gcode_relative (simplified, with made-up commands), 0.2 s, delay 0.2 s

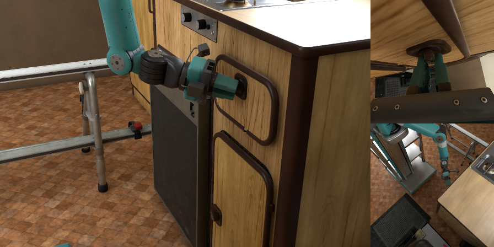R 707 -13 679, 79 -58 -21, 0 -34 94, 12. Camera 229 -867 1056, 35 83 -43, 92 -39 -1

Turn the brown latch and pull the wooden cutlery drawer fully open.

G91 G1 X-0.2 Y0.5 Z-0.5 A8.1 B1.1 C-1.9 S0.0
